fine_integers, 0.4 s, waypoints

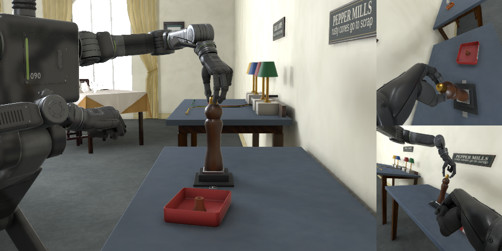R 279 36 165, -9 65 -75, 57 65 50, 0, tips 21 44 80, 17 48 124, 6 43 75, -10 41 66, -22 39 60. L 463 286 256, 0 0 -100, -83 56 0, 30, tips 15 -24 125, 24 -69 125, 6 -69 126, -10 -41 59, -22 -41 54. Base. Camera 975 -861 355, -46 88 -14, 89 46 -1
27930,3567,16499,-7626,-25838,-9232,0,2079,4407,8045,1718,4779,12445,583,4320,7474,-1026,4063,6639,-2238,3891,5953,46299,28556,25571,14697,-27722,14,3028,1460,-2358,12471,2427,-6879,12514,594,-6893,12562,-1013,-4129,5906,-2213,-4100,5370,0,0,0

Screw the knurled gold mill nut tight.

27926,3581,16506,-7625,-25820,-9251,0,2075,4417,8051,1642,4760,12431,582,4320,7466,-1017,4053,6688,-2235,3892,5944,46303,28529,25599,23959,-20241,42,2996,1526,-2441,12473,2426,-6907,12513,591,-6917,12560,-1006,-4044,6542,-2158,-3960,5862,-3,6,3
